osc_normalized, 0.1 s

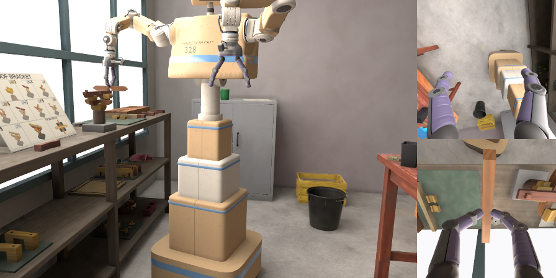R 137 -540 1043, 2 0 -100, 97 25 1, 12, tips 0 -14 145, 0 15 146. L 410 273 1066, 0 0 -100, 0 -100 0, 126, tips 0 75 146, 0 -74 147. Base. Camera 1616 779 1078, -89 -43 -17, -44 90 1

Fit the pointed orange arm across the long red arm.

[0.139, 0.060, 0.062, 0.000, 0.000, 0.000, 1.00, 0.000, 0.000, 0.000, 0.000, 0.000, 0.000, 0.000, 0.000, 0.000, 0.000, 0.000, 0.000, -1.00, 0.000, 0.000, 0.000, 0.000, 0.000, 0.000, 0.000, 0.000, 0.000]
